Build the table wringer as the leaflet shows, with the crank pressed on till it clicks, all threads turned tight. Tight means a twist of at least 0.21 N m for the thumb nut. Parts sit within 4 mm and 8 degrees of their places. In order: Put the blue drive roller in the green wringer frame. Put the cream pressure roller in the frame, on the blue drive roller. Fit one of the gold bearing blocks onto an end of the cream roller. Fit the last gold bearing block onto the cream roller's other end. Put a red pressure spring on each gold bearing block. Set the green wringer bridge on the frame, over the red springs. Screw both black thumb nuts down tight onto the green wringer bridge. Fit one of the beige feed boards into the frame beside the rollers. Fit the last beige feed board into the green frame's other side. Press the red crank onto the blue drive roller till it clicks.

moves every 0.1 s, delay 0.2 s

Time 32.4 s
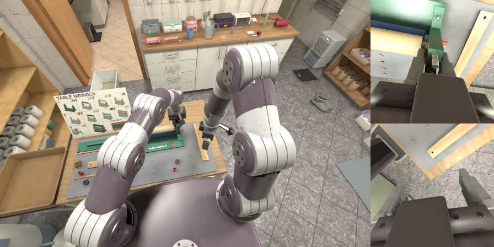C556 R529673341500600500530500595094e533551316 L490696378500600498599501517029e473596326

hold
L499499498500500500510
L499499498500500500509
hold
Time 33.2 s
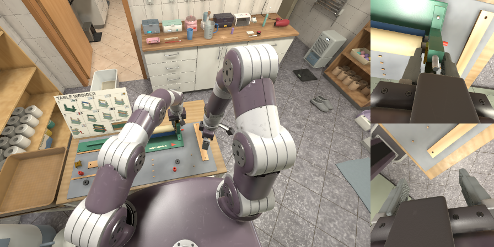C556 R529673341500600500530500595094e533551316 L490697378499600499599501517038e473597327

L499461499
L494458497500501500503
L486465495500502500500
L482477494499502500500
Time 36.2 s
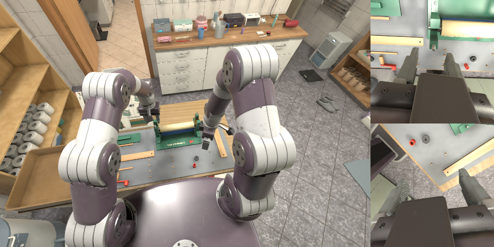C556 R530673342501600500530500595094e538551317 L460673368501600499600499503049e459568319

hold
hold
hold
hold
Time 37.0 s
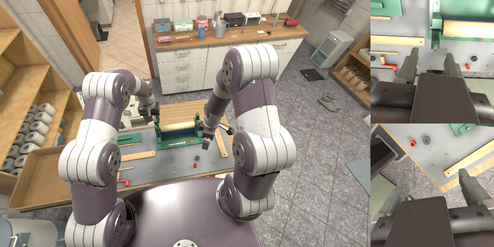C556 R529673342500600500530500595094e534551316 L459673368500600499600500503049e455568318

R496513494500510500486 L479500492500497500500
R491522491500517500500 L464504486500495500500
R488531489500524500487 L452509482500494500500
R487540486500530500500 L446517481500493500500
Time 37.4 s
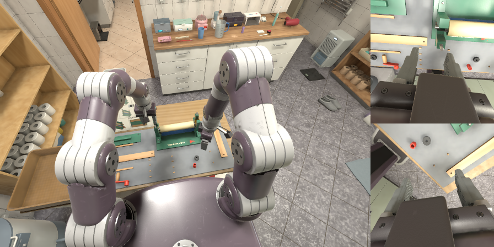C556 R527678340500600499540501592080e531553318 L452673366500600499600500506049e451567317

R486545484501533500486 L445524480500492501500
R487546484501535500500 L446527480500492501500
R487546484500535500491 L447529479500492501500
R488541485500531500500 L447530479500492501500
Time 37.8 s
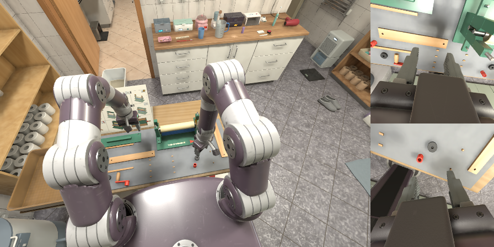C556 R522696334500600499577500564053e525567327 L429682358500600499599500517049e439569316

R490533487501526500496 L447530479500492501500
R492524492501519501500 L446530480500491501500
R495515495500512501500 L446530481500491501500
R498506497500506501500 L447530480500492501500
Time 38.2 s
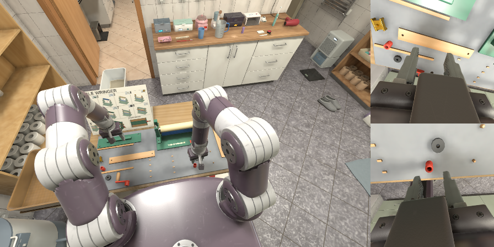C556 R517714329501600499597499525040e519586324 L406695350501600499596500529049e423578317

L448529480500492501500
L450527481500493501500
R502500499500500500500 L455525483500493502500
L467519487500495502500
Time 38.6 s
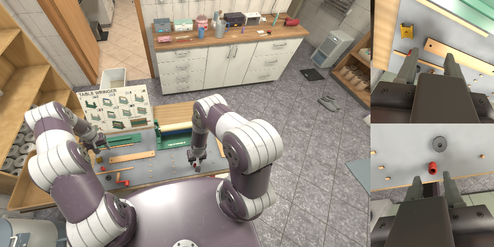C556 R516717328500600499599500517040e520590319 L383709342501600499591499541049e406591313

L479511492500497501500
L490504496
R501499499 L498500498
R501499499
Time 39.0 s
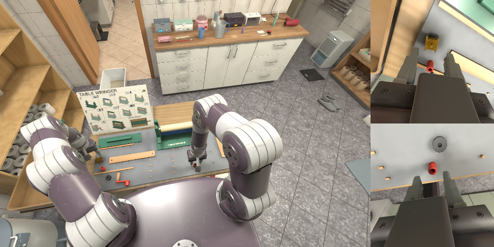C556 R517717328500600499599500517040e520590320 L370716338501600499588500547049e397602309

hold
L501499500
hold
L502499500
R501499499
L502498500
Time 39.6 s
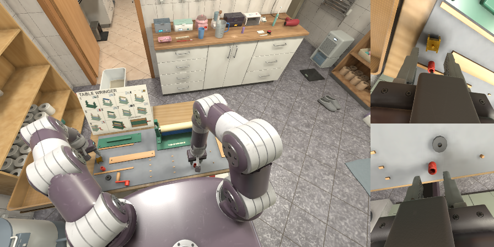C556 R516717328500600499599500517040e520590320 L369716338500600499588501547049e397602309

hold
hold
hold
L502507499
L502516498
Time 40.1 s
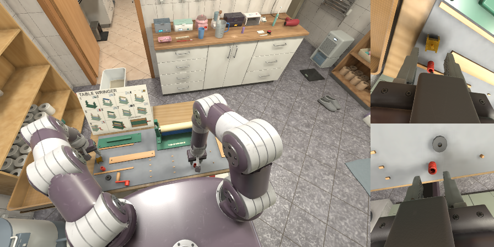C556 R516716328500600499599500517040e520590320 L370716338500600499588501547049e397602309

L502524497501500500500
L502528498
L502523498
L501514498
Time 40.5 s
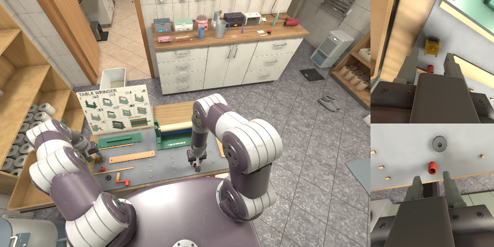C556 R516716328500600499599500517040e520590320 L370723337500600499588500547049e396608309

L501506499
hold
hold
L501498499500500500460
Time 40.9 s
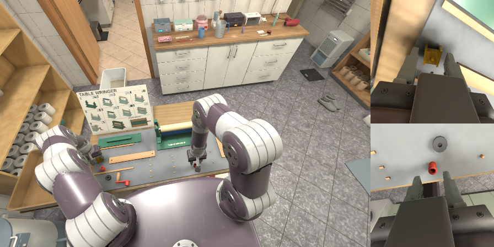C556 R516716328500600499599500517040e520590320 L370731337500600499588500547049e396616309

L501499499500500500460
L501499499500499500460
L501499499500500500490
L501499499500500501490
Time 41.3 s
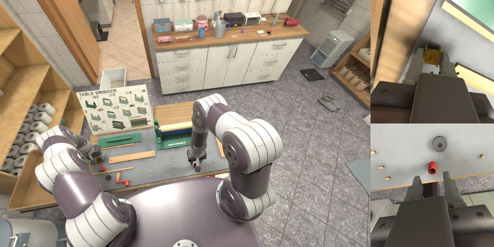C556 R516716328500600499599500517040e520590320 L370731337500600499588500547029e396616309

L501499499500500501490
L501499499500500500500
hold
hold
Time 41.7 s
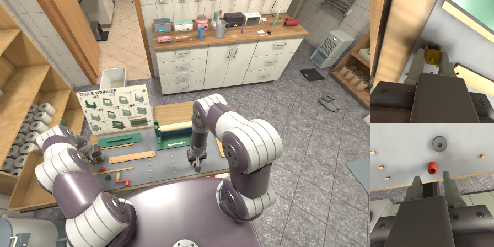C556 R516716328500600499599500517040e520590320 L370731337500600499588501547029e396615309

hold
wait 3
L501499498
hold
hold
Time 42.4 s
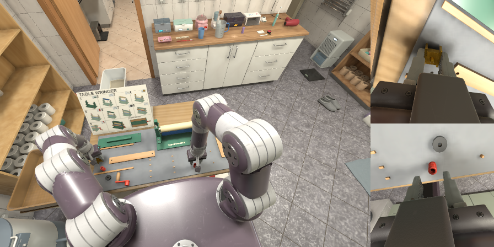C556 R516716328500600499599500517040e520590320 L370731337500600499588500547029e396615309

hold
L501489499
L504478500
L512466505500502500500
L522457510500503500500
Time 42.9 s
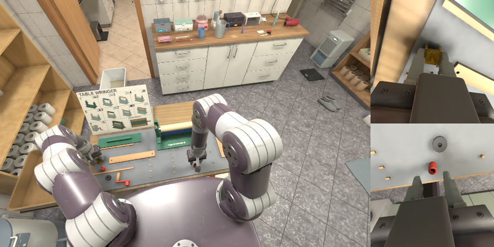C556 R516716328500600499599500517040e520590320 L370729337500600499588500547029e396614309

L530450512500504500500
L534447514500504500500
L535446514500504499500
L535446514500505499500
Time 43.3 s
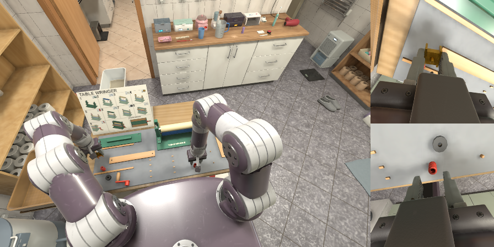C556 R516717328500600499599500517040e520590320 L378712340499600500590501544029e402596311

L536447515499505499500
L538449516499505499500
L543455517500505499500
L548460519500505499500
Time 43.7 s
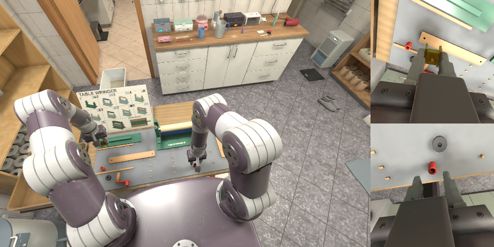C556 R516716328500600499599500517040e520590320 L393689347499600500593501538029e414576311

L553468521500505499500
L557476523500505500500
L559485524500505500500
L560492524500504499500
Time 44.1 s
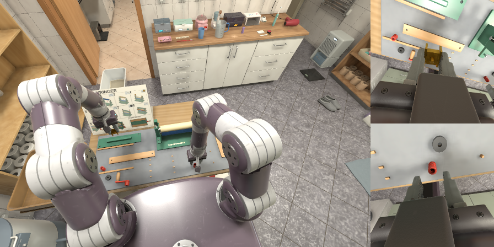C556 R516716328500600499599500517040e519590320 L413673355500600499595501531029e429564311

L561496524500504499500
L560498524501505499500
L555499522501504499500
R500499499 L547500518501503499500
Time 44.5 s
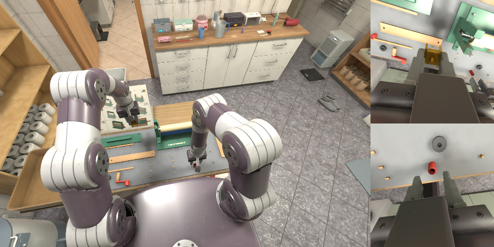C556 R516717328500600499599500517040e519590320 L438669365499600499597502524029e443565315

L533507512501503499500
L518515506
L507518503501502499500
L502518500
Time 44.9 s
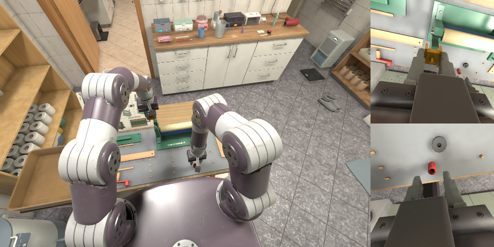C556 R516716328500600499599500517040e519590320 L457670372499600499598501519029e453570319

L500511499500500500500
hold
hold
hold
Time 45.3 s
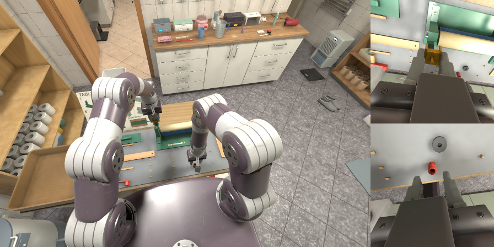C556 R516716328500600499599500517040e519590319 L460678373500600499598500517029e455575321

L500499498
hold
L500502498
L499505498
L499506498500501499500
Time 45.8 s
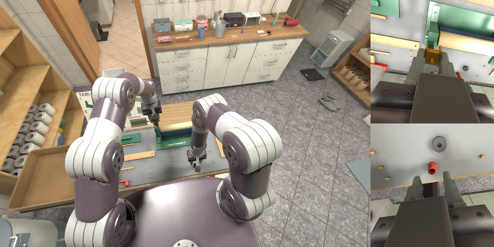C556 R516716328500600499599500517040e519590320 L459678373500600499598501517029e455575322

L499506498
L499507498
L499508498
L499512498
